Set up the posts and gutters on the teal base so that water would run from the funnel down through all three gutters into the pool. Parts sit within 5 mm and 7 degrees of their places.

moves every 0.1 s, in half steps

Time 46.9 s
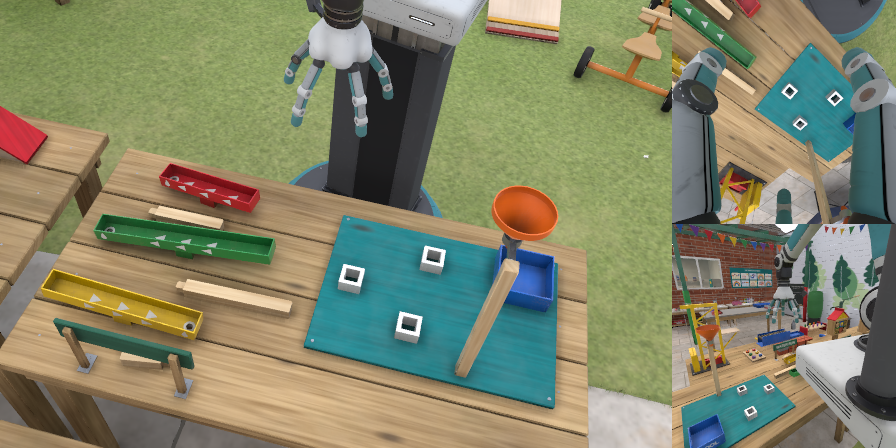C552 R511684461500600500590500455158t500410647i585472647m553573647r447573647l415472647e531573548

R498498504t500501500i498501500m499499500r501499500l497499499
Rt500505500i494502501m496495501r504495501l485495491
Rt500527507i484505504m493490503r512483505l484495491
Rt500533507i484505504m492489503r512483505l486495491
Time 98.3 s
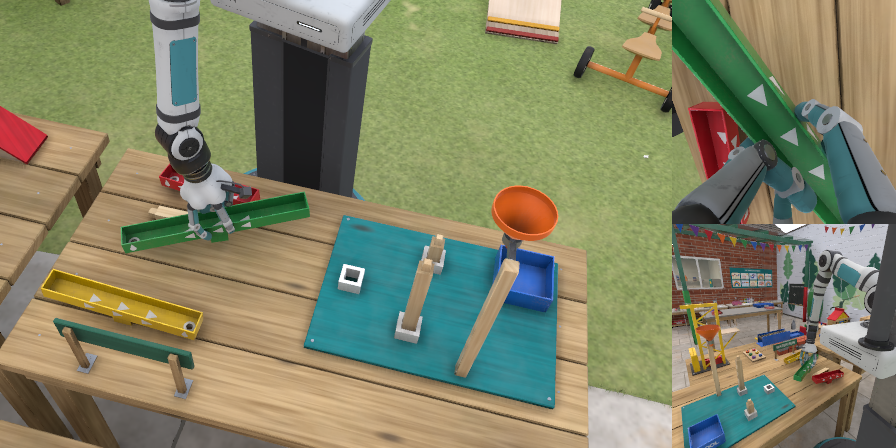C552 R458776467523597507407524472069t500528600i530489653m531538653r469539653l469490653e451617489

R585476517499436493500
R584476512498436494500
R584474509498436494500
R585474507499436496500
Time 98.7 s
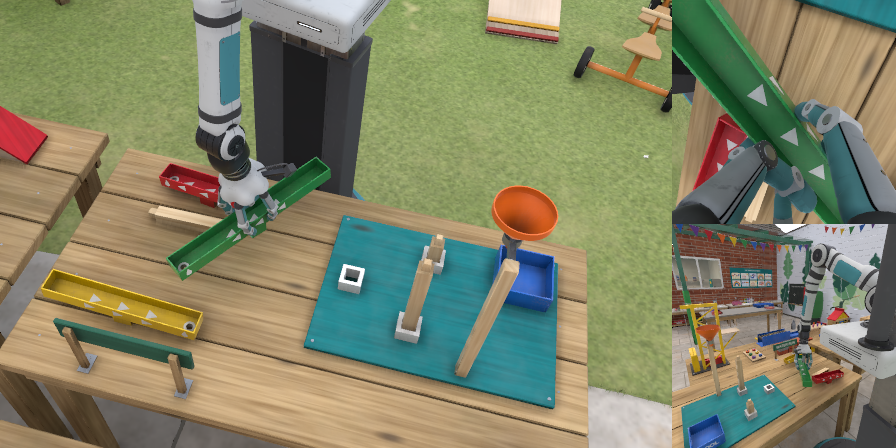C552 R476771469521596517432527432069t500528600i530489653m531538653r469539653l469490653e466613487

R582476503499438496500
R584476502499438496500
R584476499496436495500
R584478502498436497500
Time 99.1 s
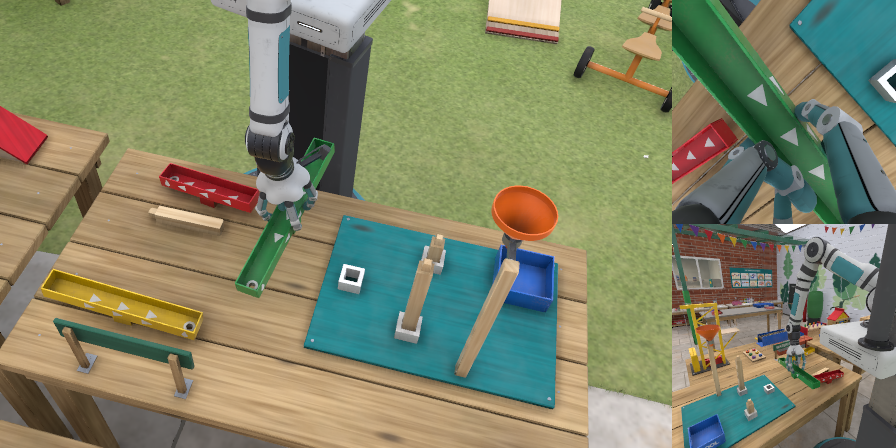C552 R494766470513596524471527408069t500528600i530489653m531538653r469539653l469490653e482610488

R583478505498436497500
R582478506498436497500
R580480507498438497500
R577484510499438498500
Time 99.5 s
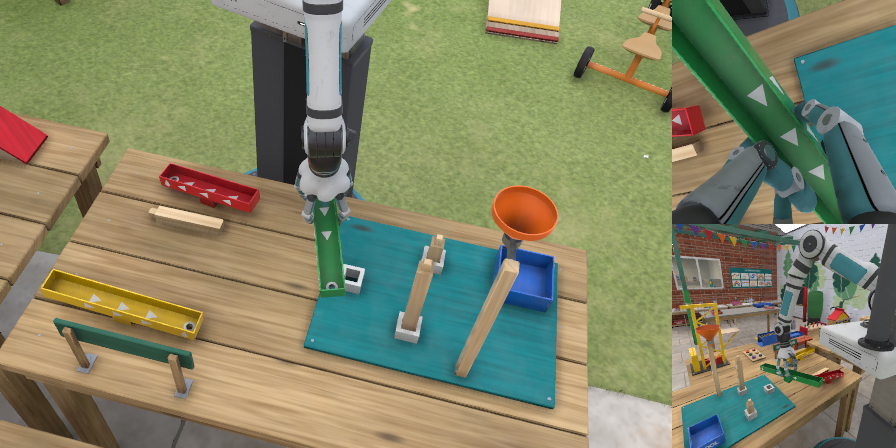C552 R512762471502596526516526405069t500528600i530489653m531538653r469539653l469490653e498608492

R576486511497436500500
R573488511497436500500
R572490509497438500500
R575492504497438500500
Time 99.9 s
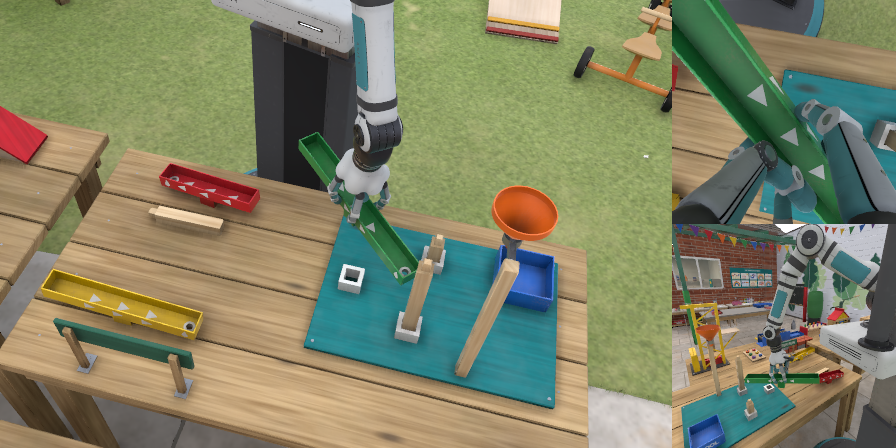C552 R527761472490597523558524422069t500528600i530489653m531538653r469539653l469490653e512607497

R578494499497438500500
R590492487497438500500
R599488477496440498500
R607484468494446499500
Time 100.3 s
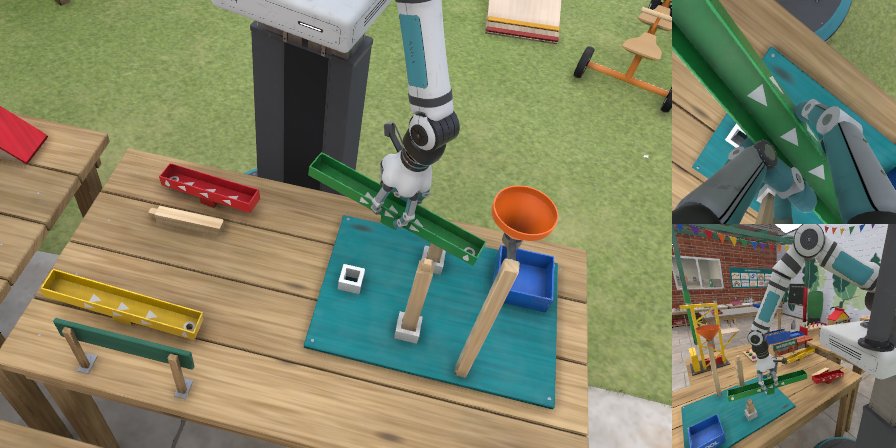C552 R547759468482597514587523455069t500528600i530489653m531538653r469539653l469490653e524610502

R607484463494456499500
R593486466496468498500
R576492473496476498500
R551502480496484498500
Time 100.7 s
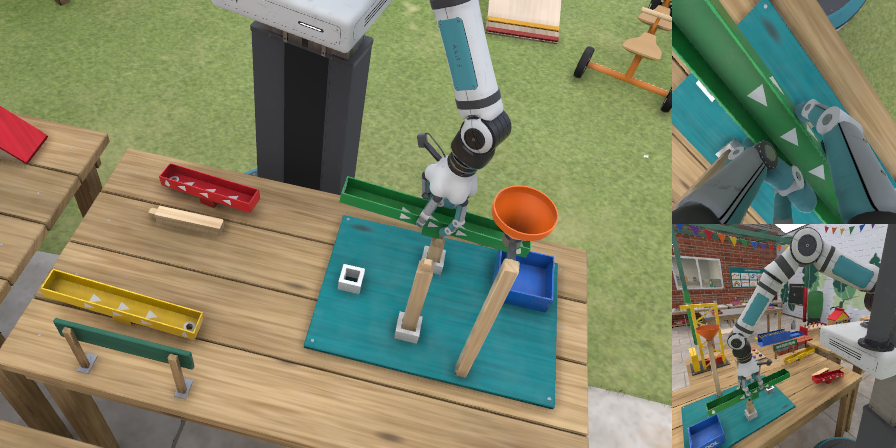C552 R566757461479598506595522476069t500528600i530489653m531538653r469539653l469490653e533616505

R530510489499492498500
R513508497
R503502500499498498500
hold
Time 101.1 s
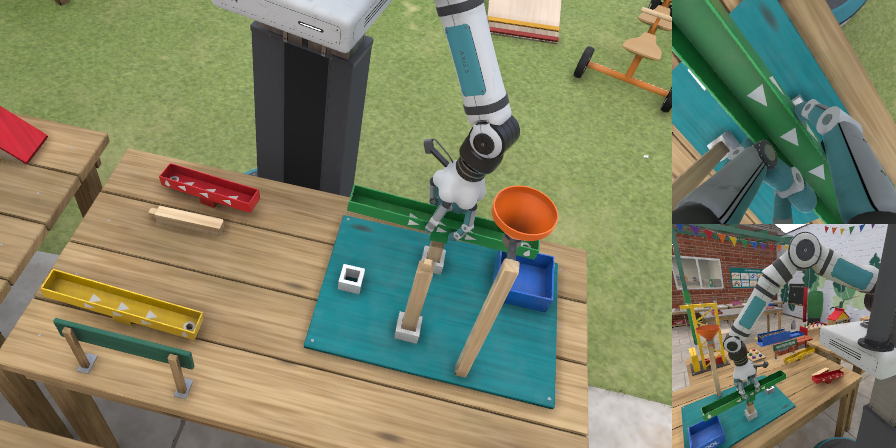C552 R569759460480598505595521478069t500528600i530489653m531538653r469539653l469490653e535620504

hold
hold
hold
hold
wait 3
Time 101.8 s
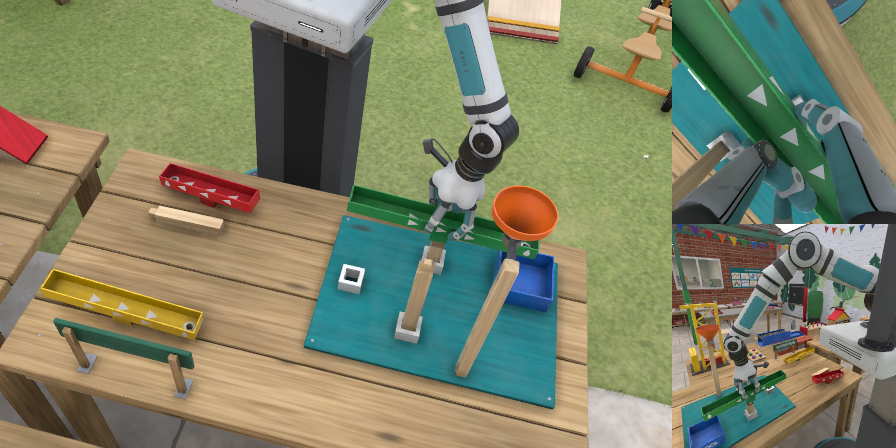C552 R568759460480598505595521478069t500528600i530489653m531538653r469539653l469490653e535620504

R502496499500502503500
R504496499
R506498501500502503500
R501500502
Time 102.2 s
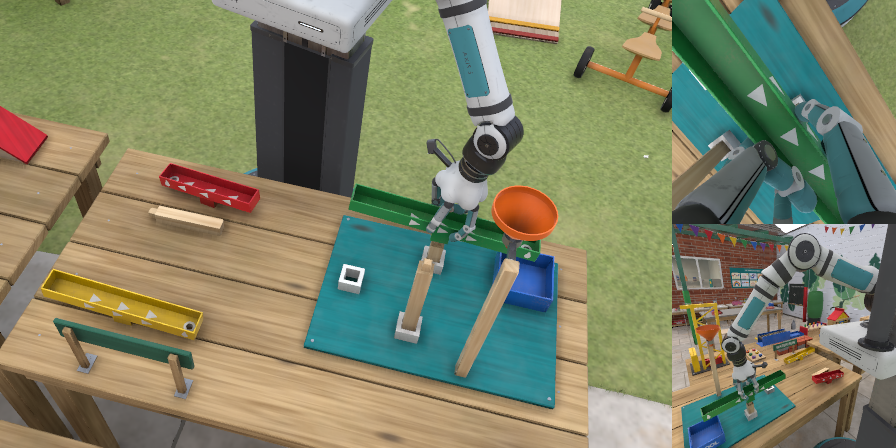C552 R569759459478597506595523477069t500528600i530489653m531538653r469539653l469490653e536621504

R500504500
R498510501500500500500
R498514501
R498516501
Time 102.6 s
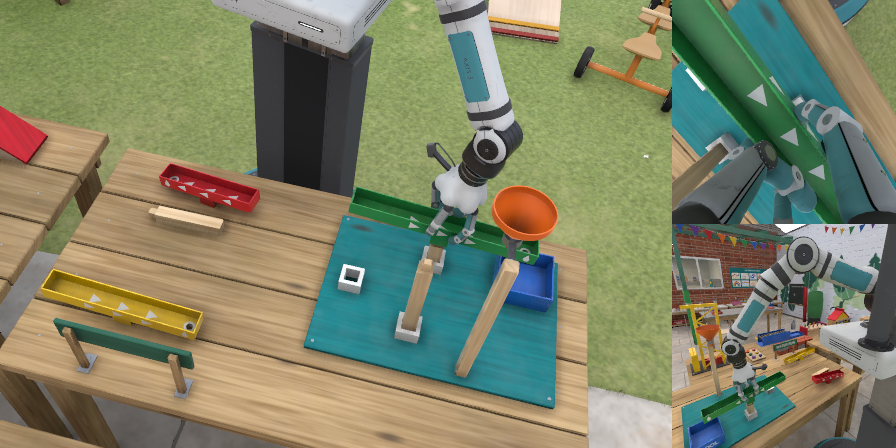C552 R569762459477597506594523477069t500528600i530489653m531538653r469539653l469490653e537623504

R498514501
R498510501
R500508503
R500506503
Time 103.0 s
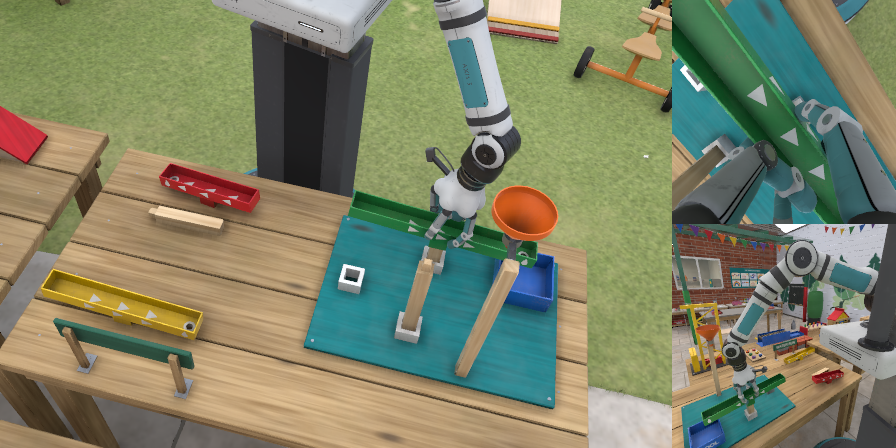C552 R570765459477597506594523477069t500528600i530489653m531538653r469539653l469490653e538625503

hold
hold
hold
hold
Ri510497500m512517499r488517499l489497500
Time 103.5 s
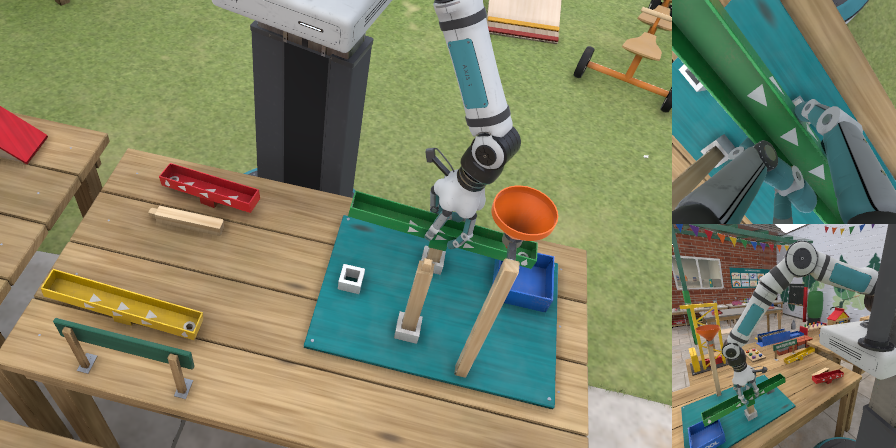C552 R570765459477597506594523477069t500528600i530489653m531539653r469539653l469490653e538625503

Ri508498499m511518499r489518499l492497499
Ri508497499m511518499r489518499l492497499
Ri508497498m506510497r494509497l492497498
Ri508498498m504507496r496506496l492497498
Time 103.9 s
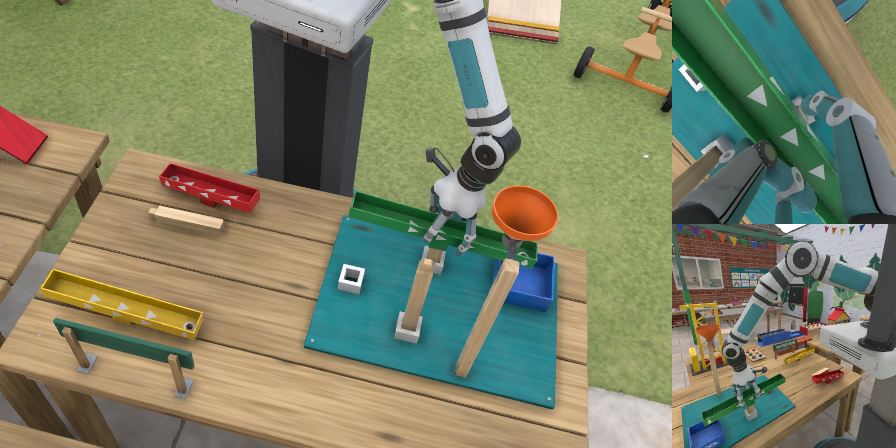C552 R570765459478597506595523477098t500528600i540487651m543557651r457558651l459487651e538625503

Ri507498498m504506496r496506496l494498498
Ri503499497m501503497r499502497l498499497
Ri500500497m499499498r501499498l501500497
Ri498501498r502497499l502501498
Rm498497499r502498499l501501498
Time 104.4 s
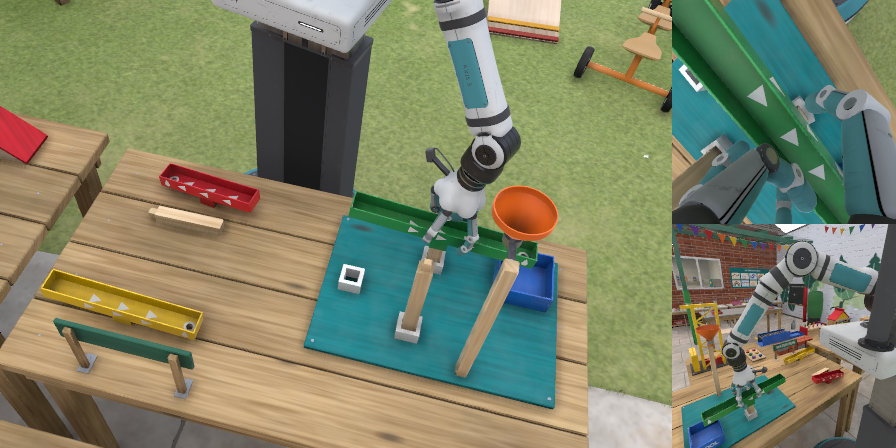C552 R570765459478597506595523477099t500528600i543486647m543559647r457558647l457486647e538625503

Ri500500499
hold
R498494501
R497474502
R491448502
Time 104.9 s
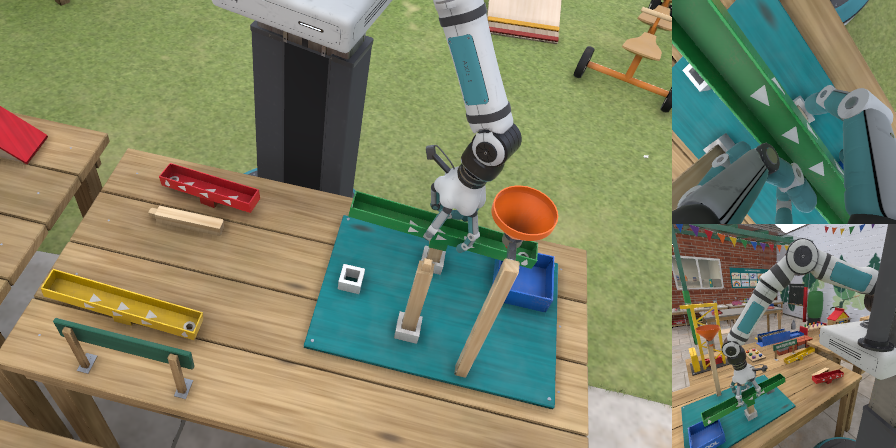C552 R569762459478597506595523477098t500528600i543486647m542557647r458558647l457486646e537624503

R467428503502500496500
R435424508507498492500t500500499
R408434513508498488500t500499500
R392448515510498487500t500499500
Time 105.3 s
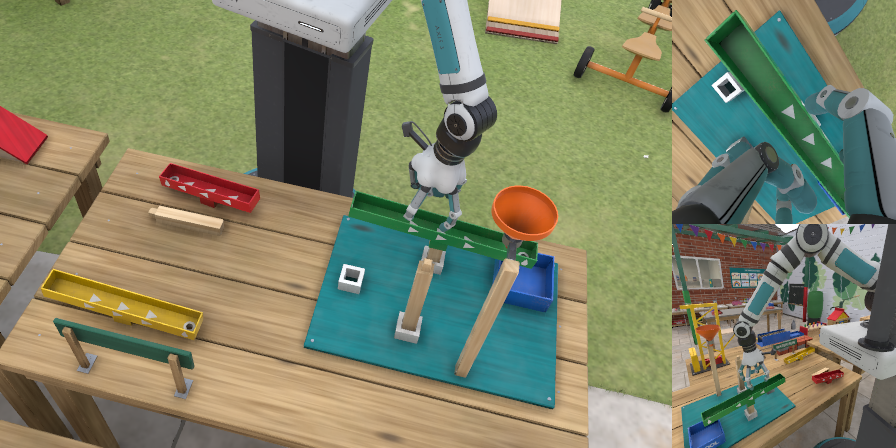C552 R555747461484598510596518479097t500528600i543486647m542557647r458558647l457486646e527608506

R381468518510498484500
R377486516509498485500
R376504515507498487500t500501500
R379514512507498487500
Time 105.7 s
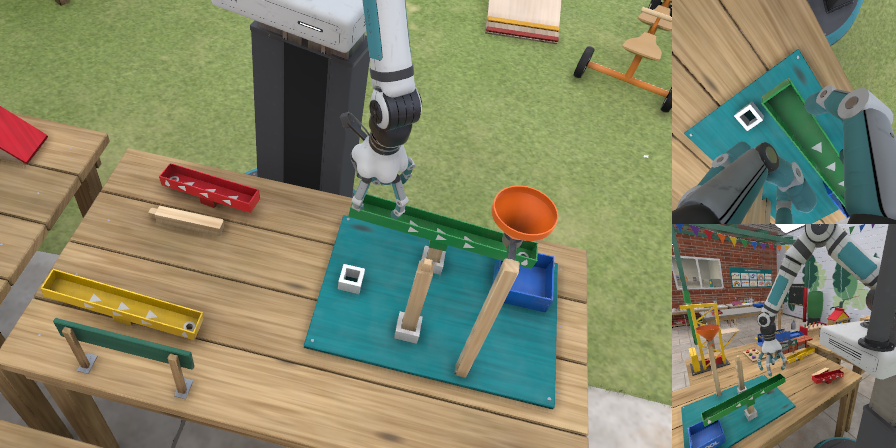C552 R529746464495599516598508481097t500528600i543486647m542557647r458558647l457486646e510598504

R379524512506500485500t500500499
R380532514504500486500t500500499
R382538515503500488500t500500501
R384540516500500487500t500500501
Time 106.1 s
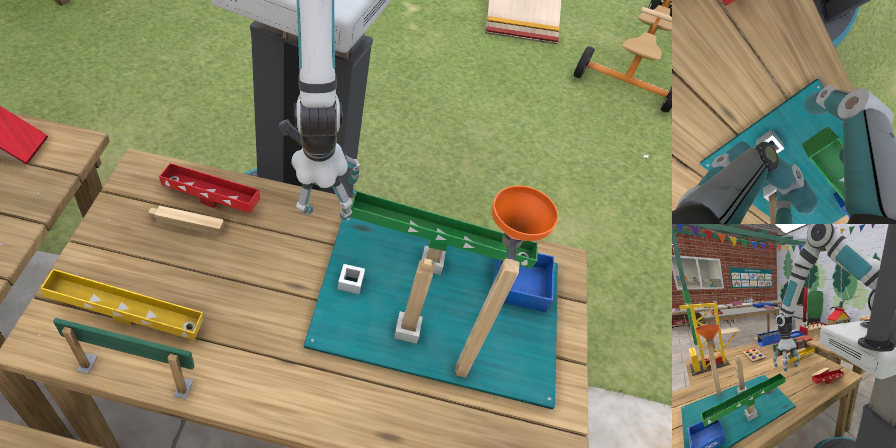C552 R504753467506598519598497481098t500528600i543486647m542557647r458558647l457486646e494598498

R384540518500500487500
R385540523498500488500
R385540526496502488500
R384538528494502487500t500500499
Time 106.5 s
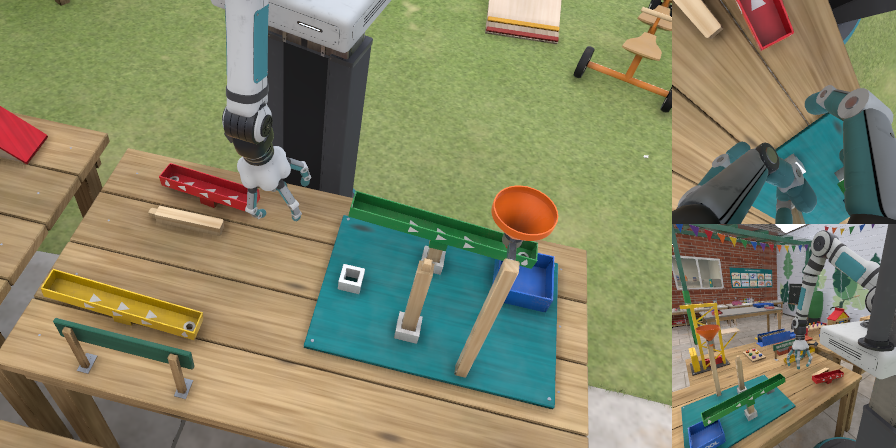C552 R480762471517597517597487480098t500528600i543486647m542557647r458558647l457486646e475603493

R386538530494502487500t500500499
R386536530492502486500t500500501
R384534531488502489500t500500501
R383532530487504490500
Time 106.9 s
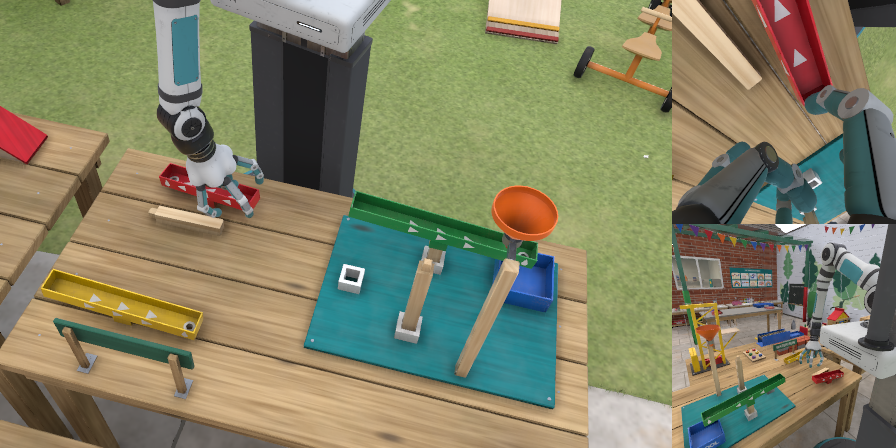C552 R455770477527596510595475479098t500528600i543486647m542557647r458558647l457486646e452610493

R383532527485504491500
R385530526484502493500
R385530526485502494500t500500499
R389530525486504498500
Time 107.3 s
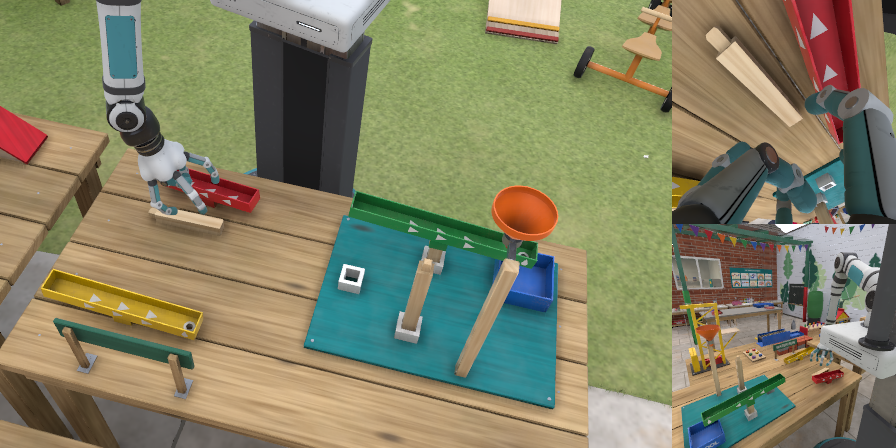C552 R431777482533594499592467480098t500528600i543486647m542557647r458558647l457486646e430618501

R407534521487504500500
R430536515490502500500t500500501
R459536510t500500501
R479530506
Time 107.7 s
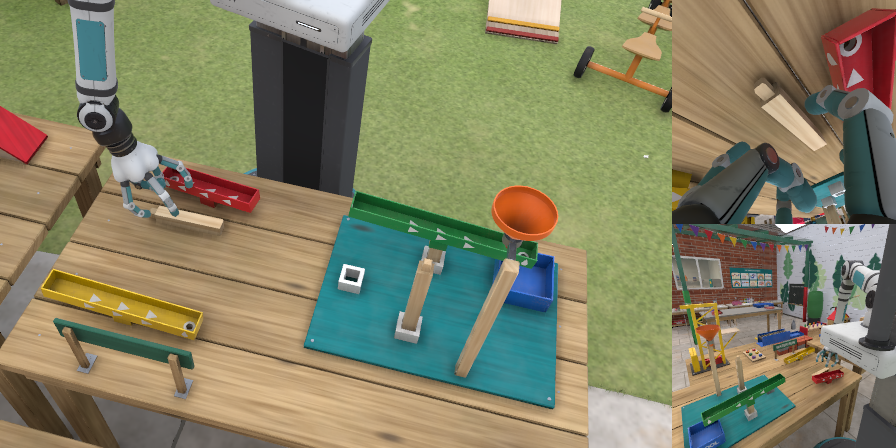C552 R418785484534594493592465480098t500528600i543486647m542557647r458558647l457486646e418627507

R494518502
R498506501t500500499
hold
hold
Rt500500501
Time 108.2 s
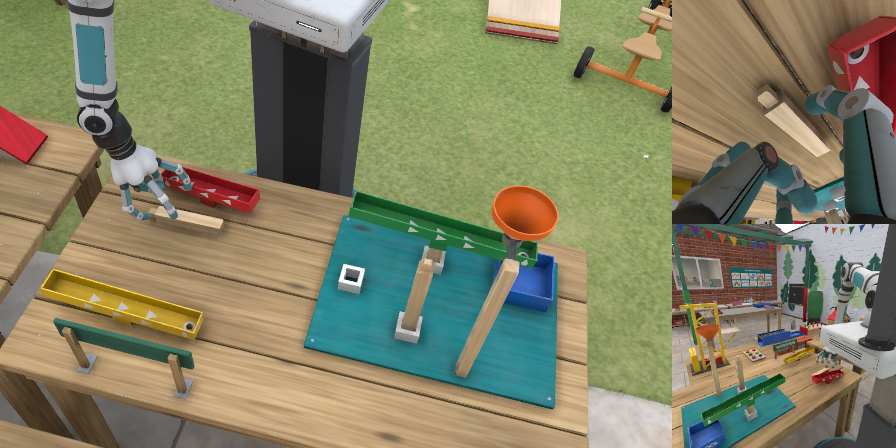C552 R417786484533594493592466480098t500528599i543486647m542557647r458558647l457486646e417629507

Rt500500501
R503498500
hold
Rt500500499
R501498502
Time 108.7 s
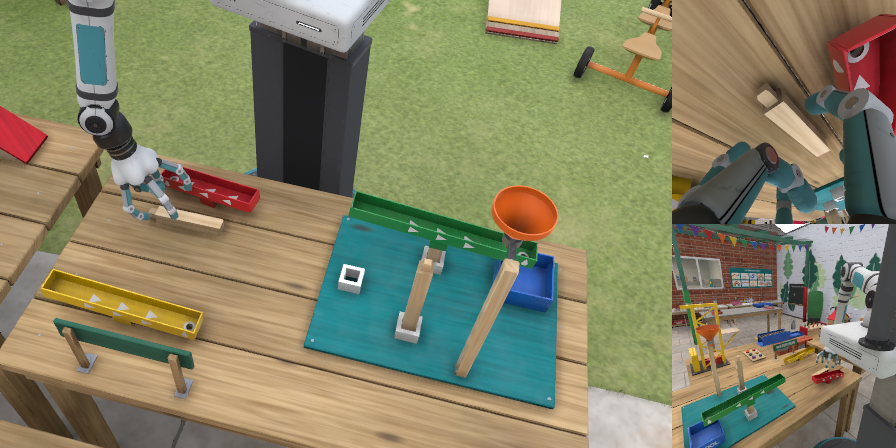C552 R417786484533594493592466480098t500528599i543486647m542557647r458558647l457486646e417629507

hold
Rt500500501
R502504503t500500501
R505516503
R505526503499500498500
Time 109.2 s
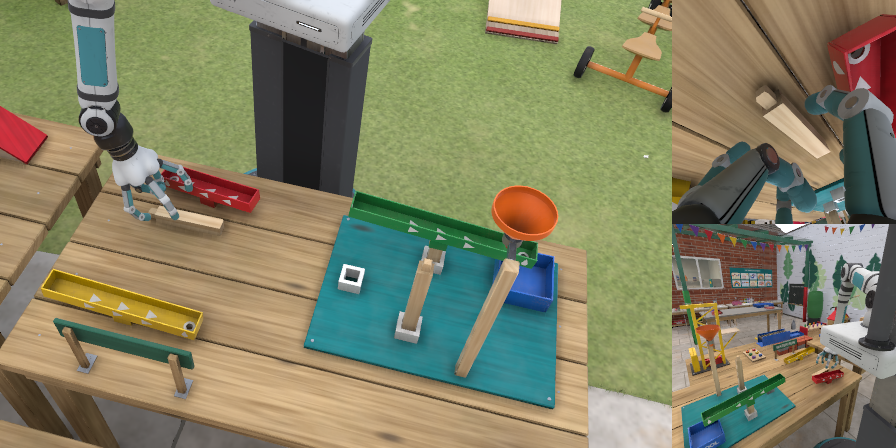C552 R418788485533594493592466480098t500528600i543486647m542557647r458558647l457486646e417630507

R505532503t500500499
R502532503
R501530502
R501526502t500500501
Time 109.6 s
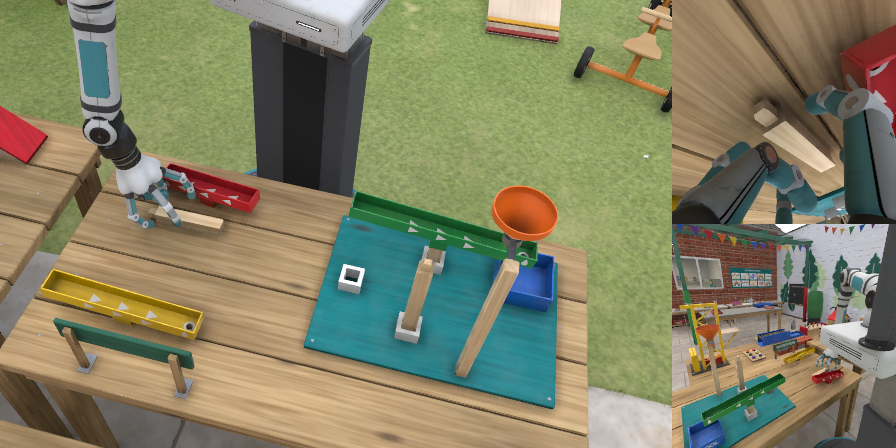C552 R418795485534594493592465480098t500528599i543486647m542557647r458558647l457486646e415637506

R501520502t500500501
R501512502
hold
Rt500500499
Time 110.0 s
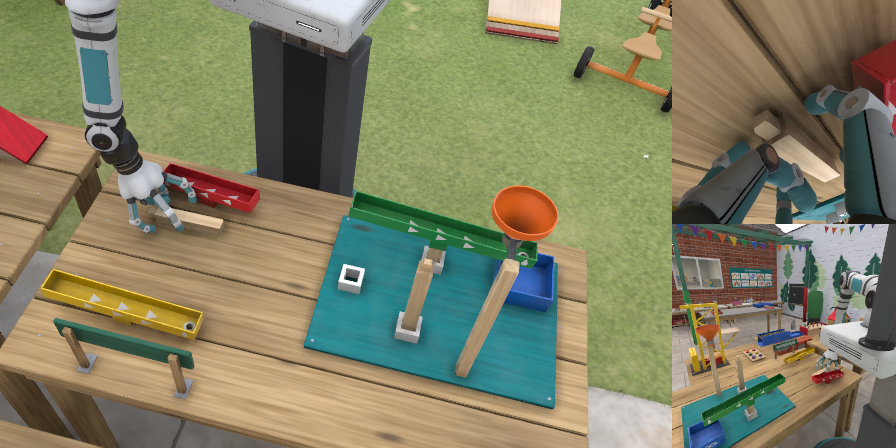C552 R418798485534594493592465480098t500528600i543486647m542557647r458558647l457486646e415640505

hold
hold
Ri492503502m488484500r512484500l508502502
Rm491488502r509488502
Ri492503502m495493503r505493503l508502502
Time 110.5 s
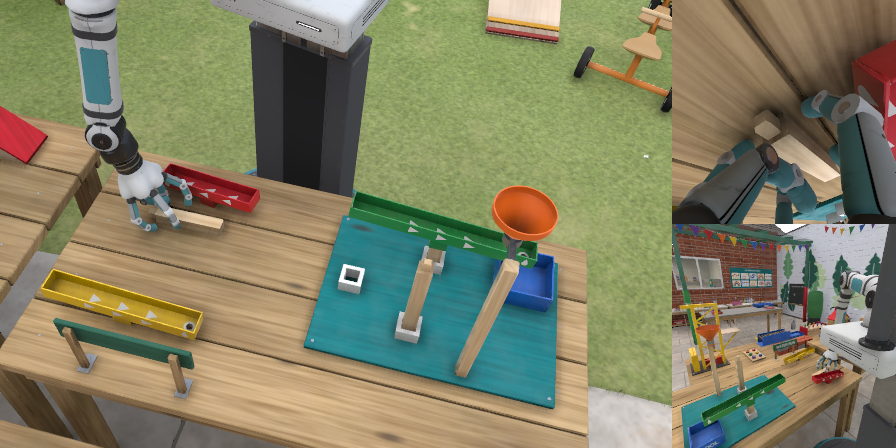C552 R418798485534594493592465480080t500528600i537488648m534547648r466547648l463488648e415640505

Ri492502502m495494503r505494503l508503502
Ri492502502m495493503r505493503l508503502
Ri490503500m493491502r507491502l510503500
Ri488504498m493490501r507490501l512504498
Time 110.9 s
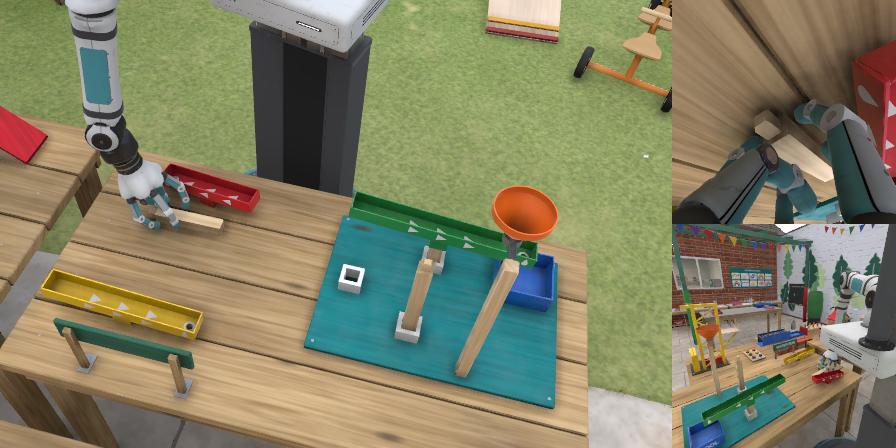C552 R418798485534594493592465480068t500528599i528491650m529540651r471540651l472491650e415640505

Rt500500501i487505497m492488500r508489500l513504497
Ri487504496m491488499r508488499l513504496
Ri487504496m491488499r508488499l513504496
Ri486504494m491488497r508488498l514504495
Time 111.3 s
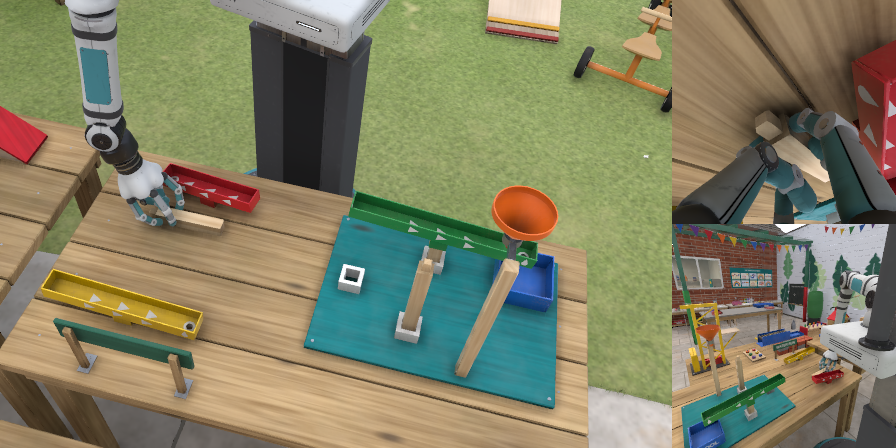C552 R418798485534594493592465480048t500528600i520495649m520527651r479527651l480494649e415640505

Rm491488496r509488497
R500494500m490489495r510490496
R500474500i486502494m490493497r509494497l513502494
R506452495502504499500m491496498r509497498
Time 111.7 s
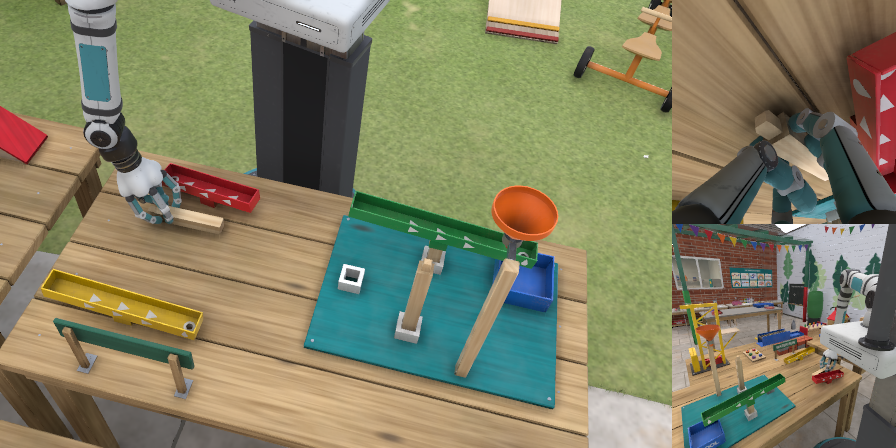C552 R418794484534594493592466480042t500528600i519494649m520521650r480522651l480494649e415638505

R526438474507522492500i487502495m491498499r509499499l514502494
R548434451513540484500
R565438443519550479500
R573448444522552477500
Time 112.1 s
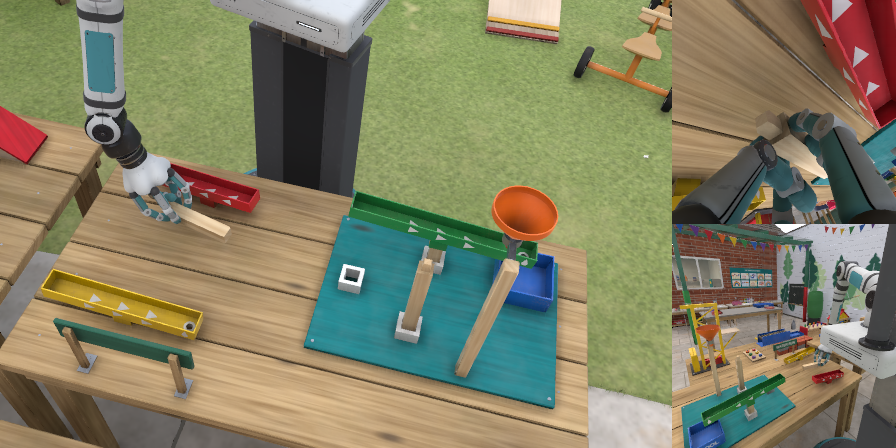C552 R429781474541591492577460451042t500528600i520494650m520522651r480523651l481494649e422628502

R578456453524554476500
R581460461527554476500
R583462467528552475500
R583466472530550476500
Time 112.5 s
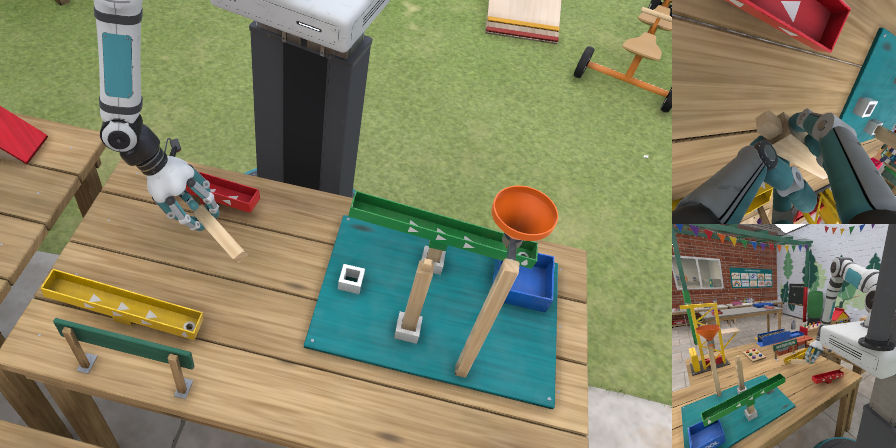C552 R447773466553584492545464418043t500528600i520494650m520522652r480523652l481494649e431624497

R581468476531550475500
R582470478531550475500
R581472479534550475500
R577474482534548475500
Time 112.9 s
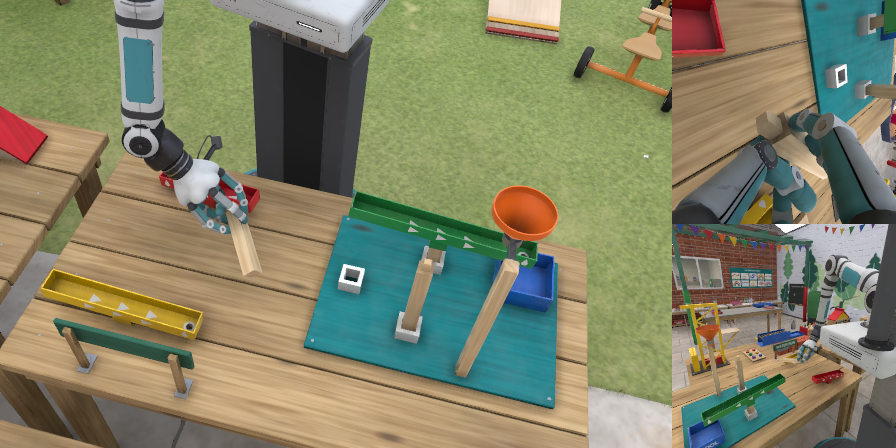C552 R465767461563577491506483402042t500528600i520495650m520522652r480523652l481494649e439621493

R575474481535546477500
R573476482537544476500
R573478482538544474500
R572480484538544474500
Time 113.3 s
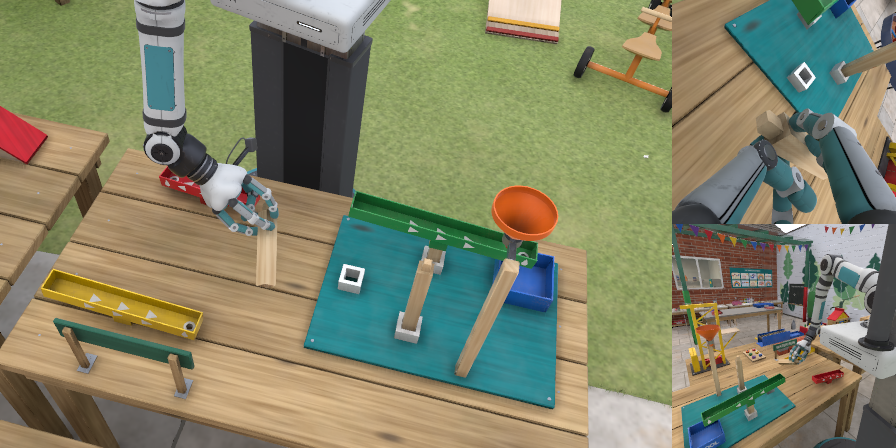C552 R481762456572568489473512404043t500528600i520495650m520522652r480523652l481494649e446621489

R569480483541542475500
R567480482541540475500
R566482480541538475500
R566482483543538473500
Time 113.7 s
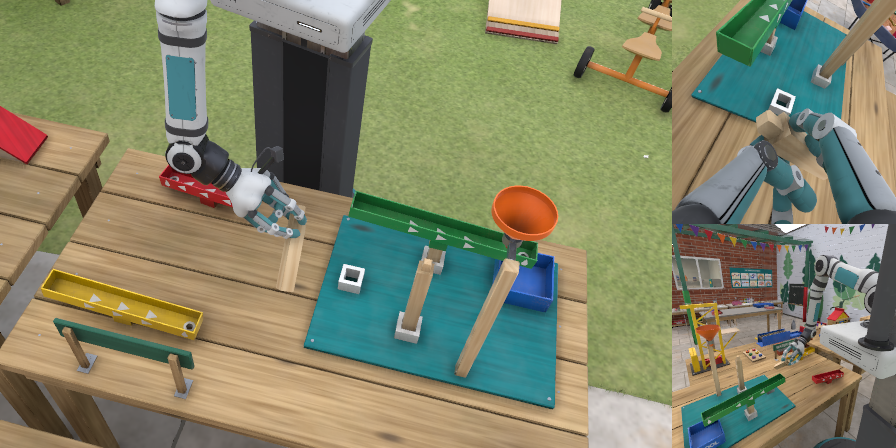C552 R496758452580558486453547425043t500528600i520495650m520522652r480523652l481494649e453623486

R564482484546536474500
R562482484546536474500
R560482485546534474500
R558484487547532473500
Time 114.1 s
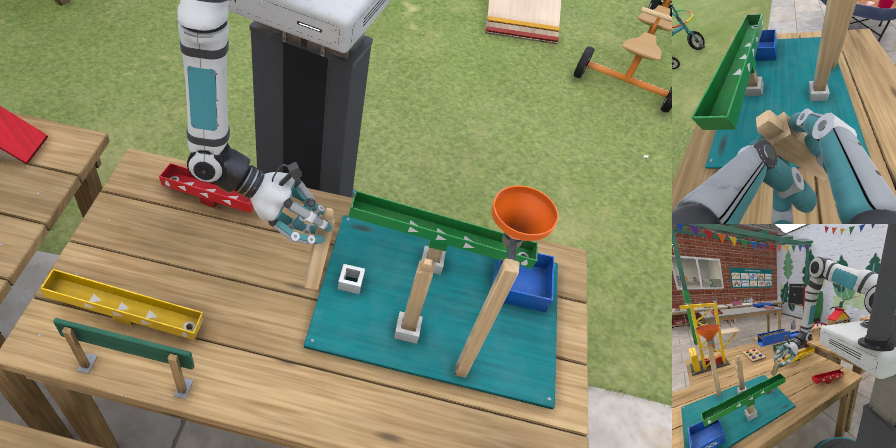C552 R510755448586548483450577460043t500528600i520495650m520522652r480523652l481494649e460625482

R558486487547530473500
R556490486546530474500
R547494488540524476500
R536502494533518481500
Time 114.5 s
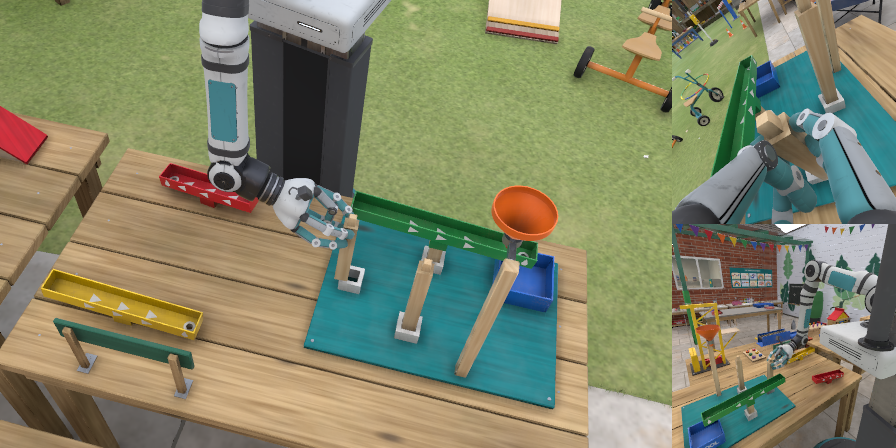C552 R521753445590538480461592497043t500528600i520495650m520522652r480523652l481494649e467629480

R523510497523514487500
R514516499514510492500
R506512501506504495500
hold
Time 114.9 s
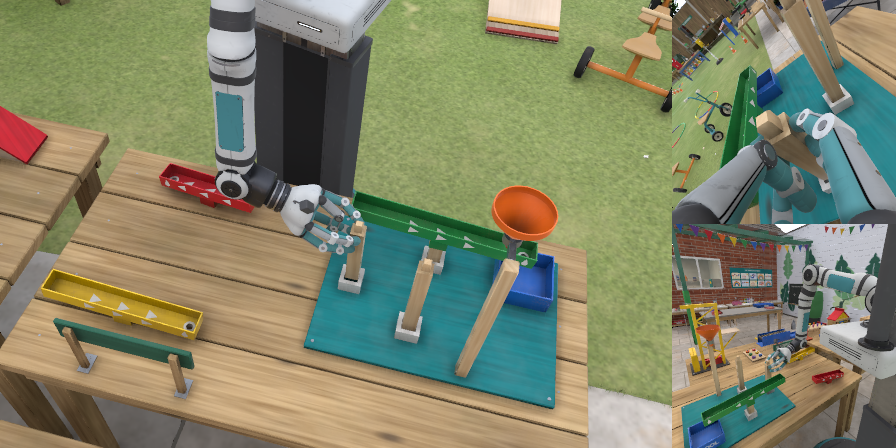C552 R524756444591535479466594508043t500528600i520495650m520522652r480523652l481494649e469634478

hold
hold
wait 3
R498496504
hold
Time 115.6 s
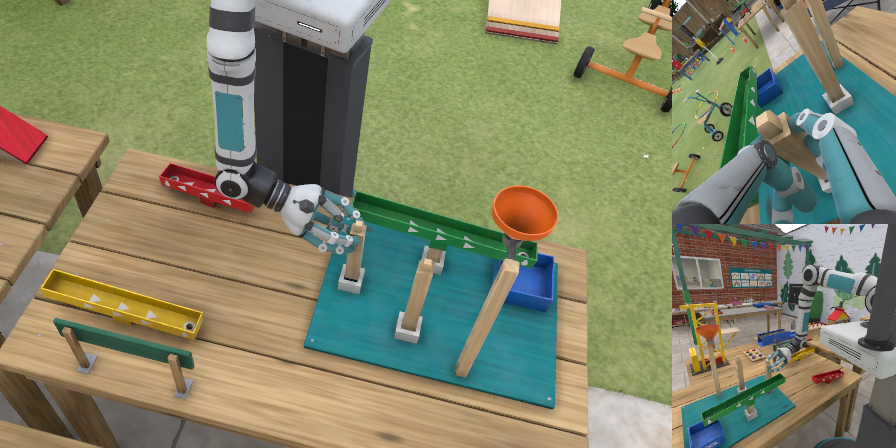C552 R524756444591535479466594507043t500528600i520495650m520522652r480523652l481494649e469634478

hold
hold
R500500503
R501500504
R501502504498500501500
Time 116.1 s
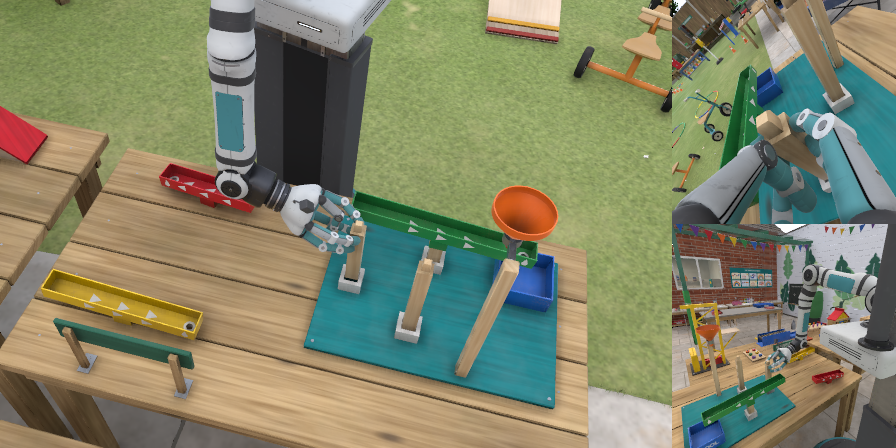C552 R524756444591535479466594507043t500528600i520495650m520522652r480523652l481494649e469634478

R501502504
R500508503
R500514503
R500520503
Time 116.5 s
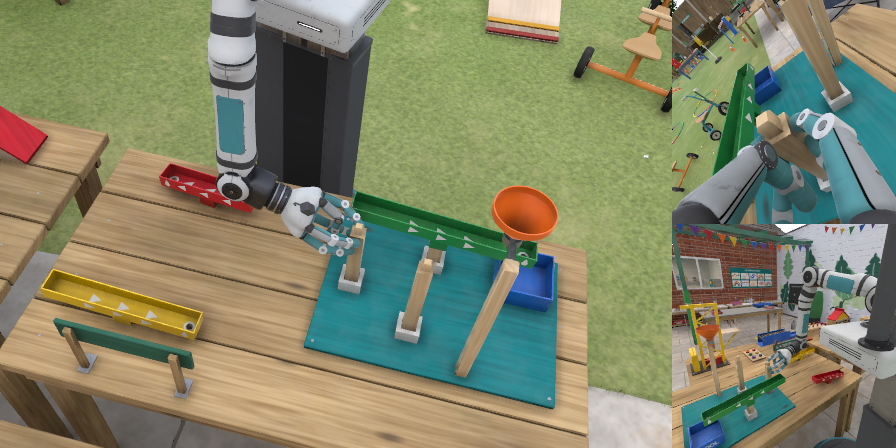C552 R524759444591535479465593507043t500528600i520495650m520522652r480523652l481494649e469636477

R500522503
R500522503
R498520501
R498516501
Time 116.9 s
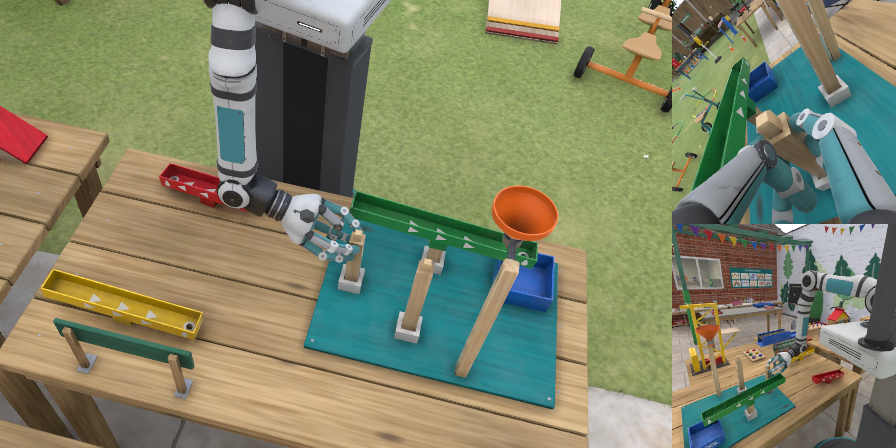C552 R524764444591535479465594507043t500528600i520495650m520522652r480523652l481494649e469641476

R498510504
R500504503
hold
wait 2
Ri508497500m509512502r491512502l492497500
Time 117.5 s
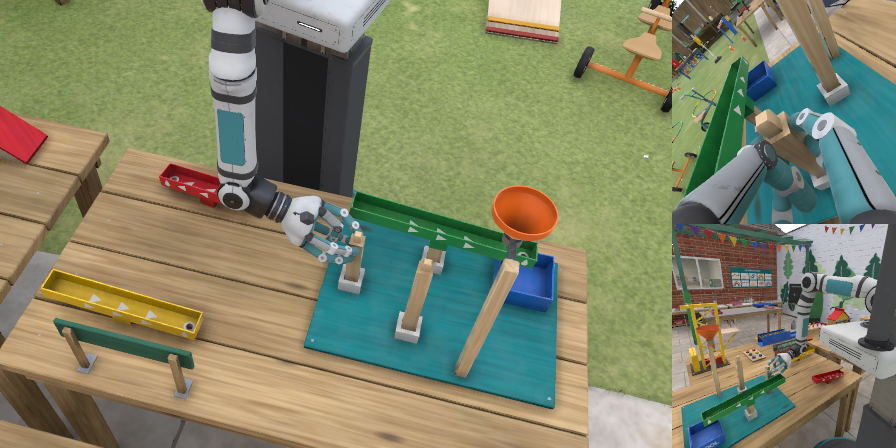C552 R524765444591535479465594507042t500528600i520494650m520522651r480522651l481494649e469643476

Rm512517503r488517503
Ri508497500m512518503r488517503l492498500
Ri508497499m509514500r491514500l492498499
Ri508497499m503508498r497508498l492498499
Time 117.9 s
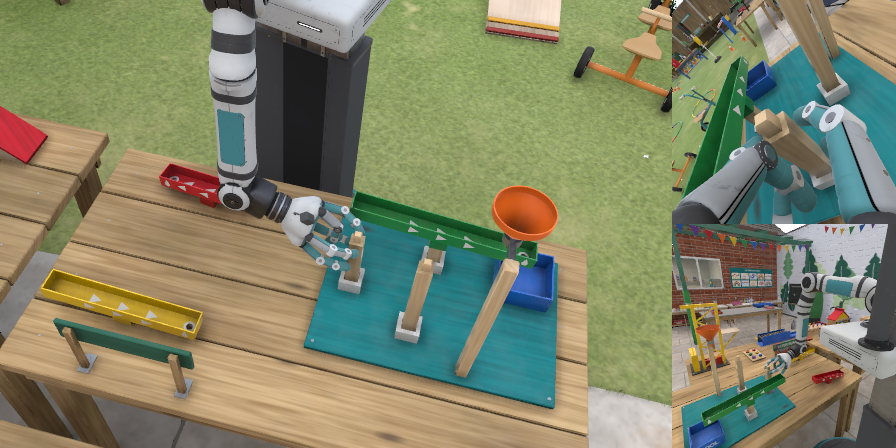C552 R524765444591535479465593507070t500528600i528491649m532539654r468539654l473491649e469643476

Ri508497498m503508497r497508497l492497498
Ri508497498m504507497r496507497l491497499
Ri509497499m504507497r496507497l490497499
Ri508498500m504507497r496507497
